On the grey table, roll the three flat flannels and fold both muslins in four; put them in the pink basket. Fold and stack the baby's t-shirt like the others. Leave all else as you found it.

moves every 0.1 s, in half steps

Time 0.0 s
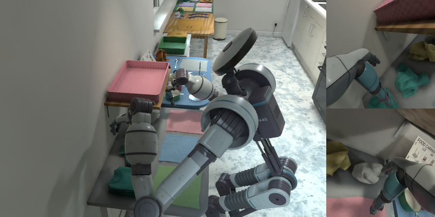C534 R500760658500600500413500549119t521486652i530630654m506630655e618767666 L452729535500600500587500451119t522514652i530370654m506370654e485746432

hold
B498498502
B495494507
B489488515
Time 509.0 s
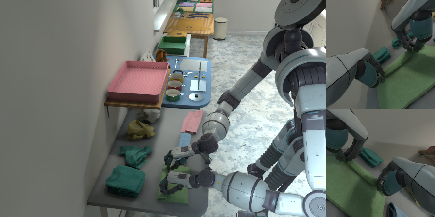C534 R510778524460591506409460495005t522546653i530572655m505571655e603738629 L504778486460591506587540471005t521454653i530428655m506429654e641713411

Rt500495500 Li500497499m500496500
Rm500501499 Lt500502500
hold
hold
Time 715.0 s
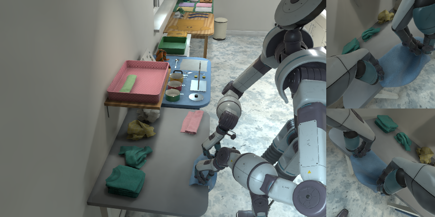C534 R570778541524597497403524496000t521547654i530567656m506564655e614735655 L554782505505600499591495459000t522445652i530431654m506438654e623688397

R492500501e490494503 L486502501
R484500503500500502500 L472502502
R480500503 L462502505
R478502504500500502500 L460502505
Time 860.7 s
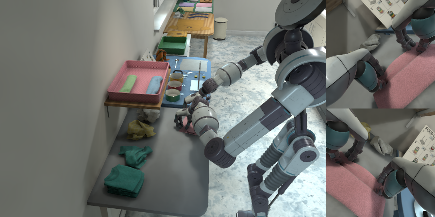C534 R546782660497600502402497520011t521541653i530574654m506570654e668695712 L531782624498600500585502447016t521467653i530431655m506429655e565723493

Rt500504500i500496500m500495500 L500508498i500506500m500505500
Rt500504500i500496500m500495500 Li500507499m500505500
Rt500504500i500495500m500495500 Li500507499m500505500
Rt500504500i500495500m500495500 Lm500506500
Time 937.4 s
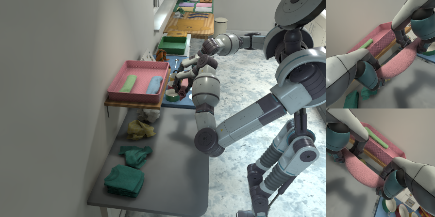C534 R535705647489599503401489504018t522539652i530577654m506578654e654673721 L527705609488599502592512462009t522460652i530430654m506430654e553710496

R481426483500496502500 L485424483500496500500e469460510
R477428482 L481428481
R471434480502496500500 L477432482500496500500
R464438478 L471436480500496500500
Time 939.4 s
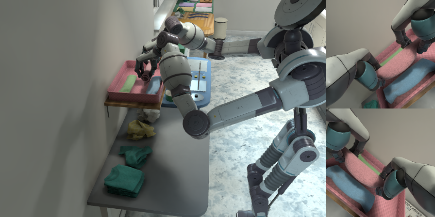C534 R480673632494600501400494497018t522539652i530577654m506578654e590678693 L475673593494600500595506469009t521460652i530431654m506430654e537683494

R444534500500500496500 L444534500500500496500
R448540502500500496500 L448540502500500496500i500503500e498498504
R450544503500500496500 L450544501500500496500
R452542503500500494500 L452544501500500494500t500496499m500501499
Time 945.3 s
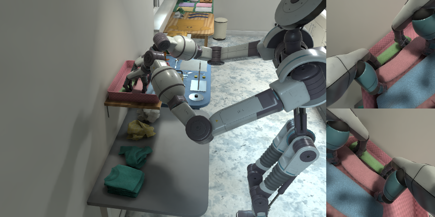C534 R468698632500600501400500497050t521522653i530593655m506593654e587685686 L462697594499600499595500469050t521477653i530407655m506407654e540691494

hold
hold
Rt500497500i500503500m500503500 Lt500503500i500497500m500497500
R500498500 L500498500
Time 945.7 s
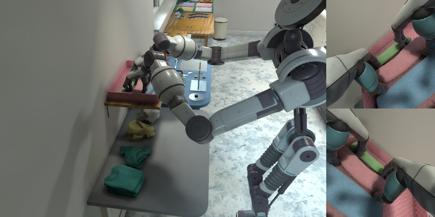C534 R468698632500600501400500497053t521521653i530595655m506595654e587685686 L462697594499600499595500469053t521479653i530406655m506405655e540691494

R500496500t500498500 L500496500
L500494500
R500496500
R500496500 L500498500
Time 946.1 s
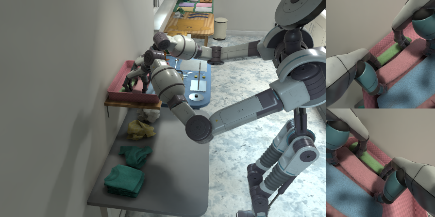C534 R468697632500600501400500497056t521520653i530596655m506596654e587685686 L462697594499600499595500469055t521480653i530404655m506404655e540690495

L500498500
hold
hold
hold
R500492500t500499500i500501500m500501500 L500494500t500501500i500498500m500499500
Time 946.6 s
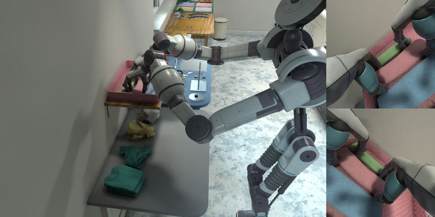C534 R468696632500600501400500497056t521520653i530596655m506596654e586685686 L462696594499600499595500469055t521480653i530404655m506404655e540690495

R500486500 L500486500
R500482500 L500482500
R500484500 L500484500
R500484500 L500486500
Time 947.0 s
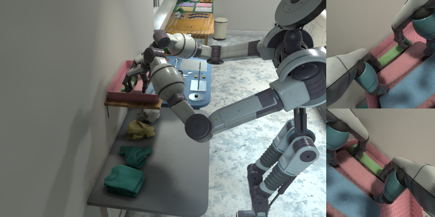C534 R468693632500600501400500497057t521519653i530597655m506597654e586684686 L462693594499600499595500469057t521481653i530403655m506403655e539689495

R500482500 L500482500
R504474500 L504472500
R508464497 L508462499
R510456497500500502500 L510454499500500502500e488476499
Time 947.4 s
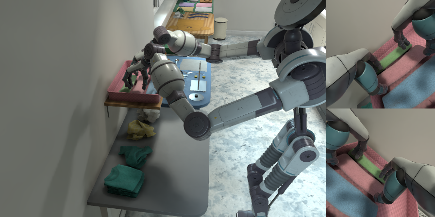C534 R469687632499600501400499497057t521519653i530597655m506597654e585682686 L463687594499600499595500468057t521481653i530403655m506403655e538686496

R510456497 L510456499
R510458499 L510458497
R508458499500500502500 L510460499
R506474500 L506474500500500500500
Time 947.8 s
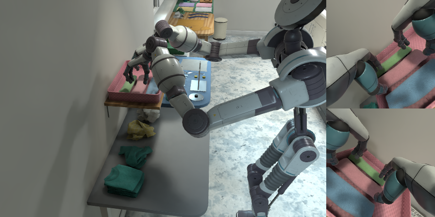C534 R471679632498600501400498497057t521519653i530597655m506597654e583678687 L465679593498600500595501469057t521481653i530403655m506403655e536682496

hold
R500500500
hold
hold
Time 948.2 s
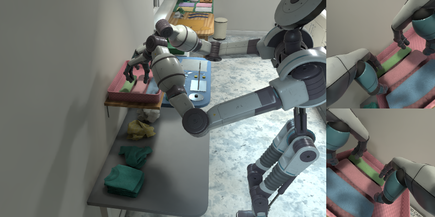C534 R471678632498600501400498497057t521519653i530597655m506597654e583678687 L465678593498600499595501469057t521481653i530403655m506403655e536682496

hold
R530488494t500504500i500496500m500497500e515496517 L530488496500500502500t500497500i500504500m500504500
R559478490500500504500t501503500i500498500m500499500 L560478492500500504500t501496500i500503500m500501500
R580470491t501506500i500496500m500498500 L580472491500500506500t500499500i500501500m500501500
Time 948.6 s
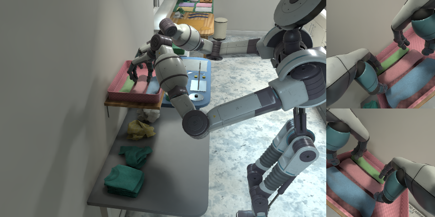C534 R478676630496600501400496497052t521522653i530595655m506595654e586677690 L472675592496600500595503469052t521478653i530405655m506405655e537683494

R584476490500500504500t500501500i500499500m500498500 L584476490500500506500t500499500i500502500m500501500
R584482490500500504500t500502500i500498500m500499500 L584484492t500496499i500504499m500502499
R584492492t500499500i500500499m500499500 L582490492500500502500t500499500i500501500m500501500e507512483
R584496492500500500500i500500499 L584498494m500501500e507512485
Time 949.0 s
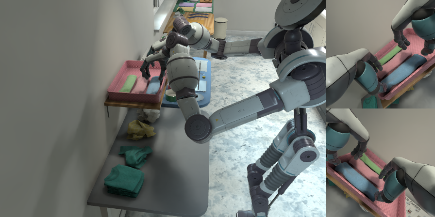C534 R495672629493600502400493497049t522524653i530593654m506594654e595679697 L489672590493600501595507469049t521476653i530407655m506406654e539686490

R586502492500500500500i500501500 L586500492500500502500i500499500e504500476
R586510494500500502500 L586510492e497482460
R582520494500500502500 L582516492500500502500e492464446
R574536497 L574534493500500502500e494462442
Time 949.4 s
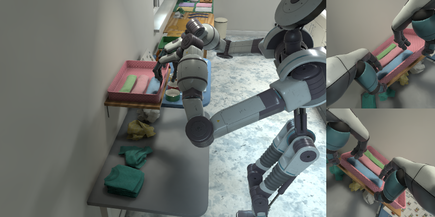C534 R512675627490600502401490497050t522523653i530594654m506594654e605681703 L506675589490599501594510469050t521477653i530407654m506407654e539684483

R566546499500500500500 L566546491e503484454
R560560502500500502500 L559560490500500500500e516514467
R554568502 L555568490500500500500e524538476
R548574503500500502500 L547574491500500502500e526544476
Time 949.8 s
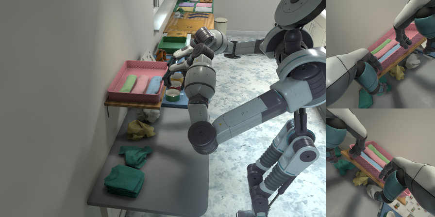C534 R524687628489599502401489497050t522523653i530594654m506593654e620684709 L518687587488599501594511469050t521477653i530407654m506407654e541685475

R540578503500500502500 L537578491500500502500e528544474
R530582506 L527584490e532544472
R521584507500498502500 L519586491500500502500e534540470
R513590509500500502500 L511590489
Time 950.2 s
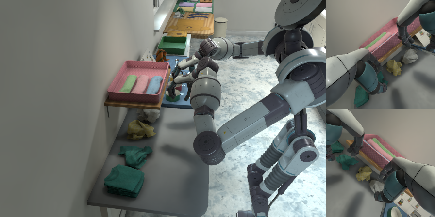C534 R529704629487599502401487497050t522523653i530594654m506593654e634687712 L523704585487599501594513469050t521477653i530407654m506407654e547694469

R507592510500500502500 L505592490500500502500
R503590510500500502500e544514503 L499590490500500502500
R499590510500500504500e538514499 L495590490500500502500
R491588513 L487588489500500502500
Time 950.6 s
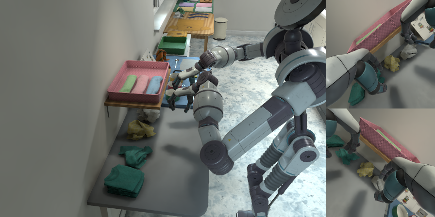C534 R530722631485599503401485497050t522523653i530594654m506593654e643690713 L523722583486599501594514469050t521477653i530407654m506407654e555702463

R481586513500500504500 L477586490500500504500e542538475
R469580516502500506500 L465582490500500506500e539532477
R459578519503500508500 L455578489503500508500e531522478
R447574520501500508500 L441574490503500510500
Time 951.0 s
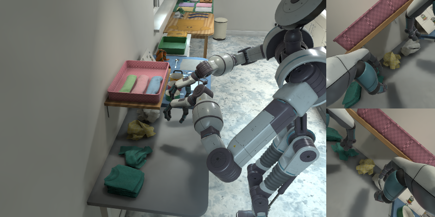C534 R523738634482598503402482497050t522523653i530594654m506593654e646696710 L515739581482598502593518469050t521477653i530407654m506407654e562708458

R437572522501500508500 L433572491503500510500
R431568523501500510500 L429568491503502510500
R429568523501500510500 L427568491503502510500e510506493
R429566523501500512500 L425566491503500510500e506506500
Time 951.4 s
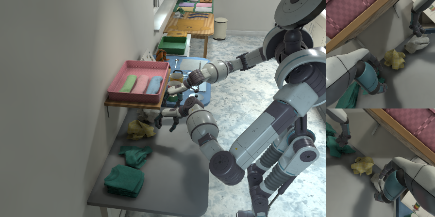C534 R509753639477597504403477496050t522523653i530594654m506593654e643704704 L500753580476597503592524469050t521477653i530407654m506407654e565710456

R433560523503500510500 L429562491503500508500e504508504
R459540515 L455540493502500506500e504508504
R482514505500500504500 L482514497
hold
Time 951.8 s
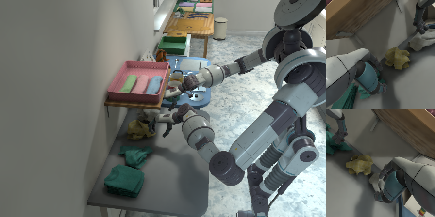C534 R501759641473596504404473496050t522523653i530594654m506593654e640709700 L492759579473596503591527469050t521477653i530407654m506407654e565711457

hold
hold
hold
R496500498 L496502502
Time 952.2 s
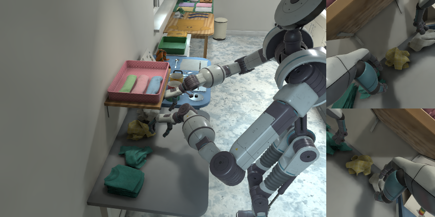C534 R502759641473596504404473496050t522523653i530594654m506593654e640709700 L492759579473596504591527469050t521477653i530407654m506407654e565711457

hold
R498500500
hold
hold
hold
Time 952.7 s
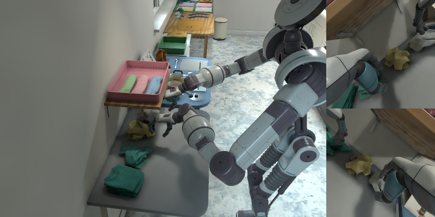C534 R501759641473596504404473496050t522523653i530594654m506593654e640709700 L492759579473596504591527469050t521477653i530407654m506407654e565711457

R489502487500490500500t500503500i500497500m500497500
R480506473500478498500t500501500i500499500m500500501
R474508468498472498500t500505500i500497500m500499500
R472508468498470498500t500502500m500498500
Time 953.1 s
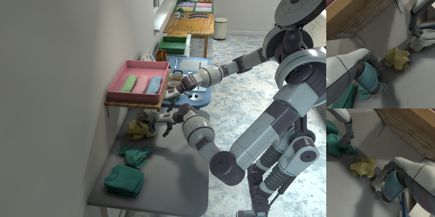C534 R498760637473596501405474484046t522525653i530592654m506592655e636707701 L492759579473596504591527469050t521477653i530407654m506407654e565711457

R472508468498470498500i500499500m500498500
R472506468496470496500t500504500i500497500m500497500
R474508470496470496500t500499500i500501500m500499500
R472508470496472498500t500503500i500498500m500499500
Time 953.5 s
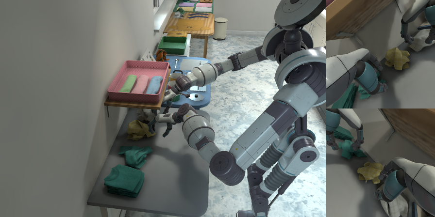C534 R493762630476597494410475465041t522528653i530589654m506589654e626702701 L492759579472596504591527469050t521477653i530407654m506407654e565711457

R474508468498472498500t500499500i500500501e446464500
R472508468498470496500i500499500e442462498
R472504470498470496500e441464494
R474510470496474496500e447476490
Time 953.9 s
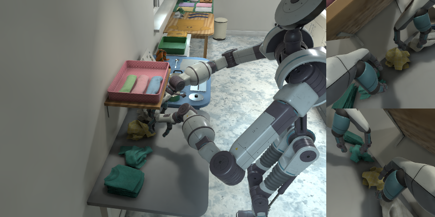C534 R487764623479597489418476448041t522527653i530588655m506589655e615695700 L492760579473596504591527469050t521477653i530407654m506407654e565711457

R478510477498484498500i500501500e461488487
R485516483498492500500
R491518487
R491518491
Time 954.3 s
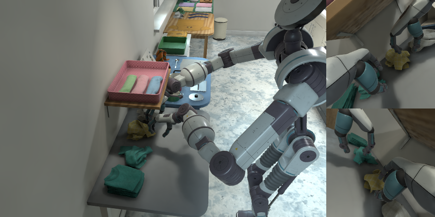C534 R484767619480597486422476442041t522527653i530589655m506589655e610695698 L492760579473596504591527469050t521477653i530407654m506407654e565711457

R491518489
R489518489
R491520489
R491518491
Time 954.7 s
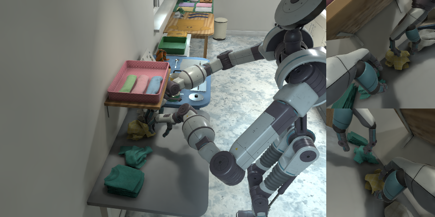C534 R482770617481597486422476442041t522527653i530589655m506589655e607697695 L492760579473596504591527469050t521477653i530407654m506407654e565711457

R494518494
R496516498
R500514500
R500516500
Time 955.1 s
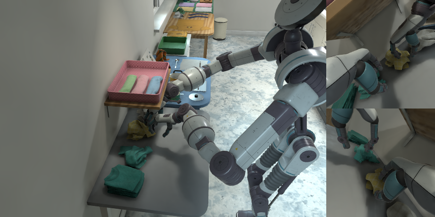C534 R481774616480597486422476442041t522527653i530589655m506589655e607698693 L492759579473596504591527469050t521477653i530407654m506407654e565711457

R500516500
R498516500
R498516498
R500516498
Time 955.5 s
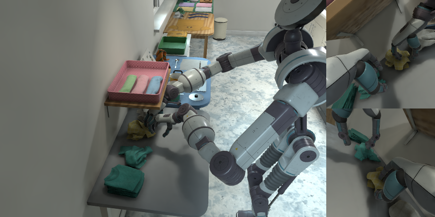C534 R481777616480597486422476442041t522527653i530589655m506589655e606700692 L492759579473596504591527469050t521477653i530407654m506407654e565711457

R500516498
R498514500
R498508500
hold
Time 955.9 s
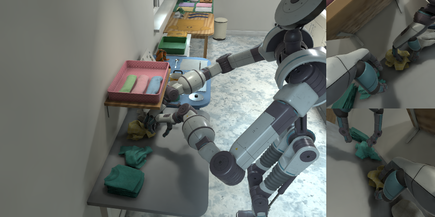C534 R481780615481597486422476442041t522527653i530589655m506589655e606701691 L492760579473596504591527469050t521477653i530407654m506407654e565711457

hold
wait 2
R502500500
hold
R502500502
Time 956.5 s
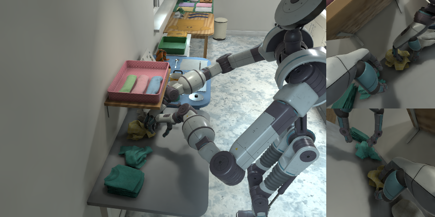C534 R481780616480597486422476442041t522527653i530589655m506589655e606701691 L492760579473596504591527469050t521477653i530407654m506407654e565711457

hold
hold
hold
R500504498
R500506500
